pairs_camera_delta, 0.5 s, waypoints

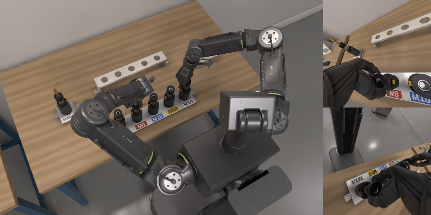R 120 -120 1338, 13 22 97, -57 81 -11, 33, tips 11 15 104, 20 60 105, 5 61 105, -9 34 53, -17 33 48. L -116 -12 1269, 22 55 81, 89 22 -40, 33, tips 13 -16 104, 20 -62 105, 5 -62 105, -8 -33 53, -17 -33 48. Base. Camera 1284, 5 -45 -89

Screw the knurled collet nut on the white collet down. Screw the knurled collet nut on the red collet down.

R: position x=-2 y=-2 z=+1 rotation rx=-3.8 ry=+34.2 rz=+68.0 grip=-15 thumb thumb_x=+5 thumb_y=+14 thumb_z=-2 index index_x=-1 index_y=-8 index_z=-1 middle middle_x=-1 middle_y=-7 middle_z=-1 ring ring_x=+0 ring_y=+0 ring_z=-4 little little_x=+0 little_y=+1 little_z=-4 | L: position x=+2 y=-1 z=+1 rotation rx=-3.0 ry=+32.4 rz=+62.9 grip=-15 thumb thumb_x=+0 thumb_y=-15 thumb_z=-3 index index_x=-1 index_y=+7 index_z=-1 middle middle_x=+0 middle_y=+7 middle_z=-1 ring ring_x=+0 ring_y=+0 ring_z=-3 little little_x=+0 little_y=+0 little_z=-3 | base forward=+0 left=+0 turn_left=+0.0
